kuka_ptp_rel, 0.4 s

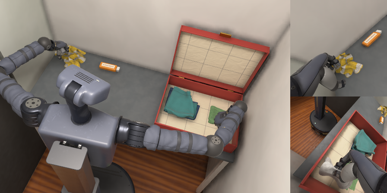R joints 33 84 -43 63 102 -83 -110, 365 -673 120, -4 -41 -91, 8 91 -41, 4, tips 17 31 125, 22 50 126, 4 50 125, -13 48 122, -27 49 109. L joints 74 63 -82 88 72 -48 19, 620 358 162, 0 0 -100, -98 19 0, 47, tips 15 -16 124, 21 -78 125, 4 -78 125, -13 -78 121, -28 -80 109. Torso joints 734. Base. Camera -425 -290 1484, 55 6 -83, 20 -98 7

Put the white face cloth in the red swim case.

R: PTP_REL {A1 -2.59, A2 1.37, A3 -1.10, A4 6.29, A5 1.47, A6 4.19, A7 4.38}
R: GRIP(0.0)
L: GRIP(46.9)
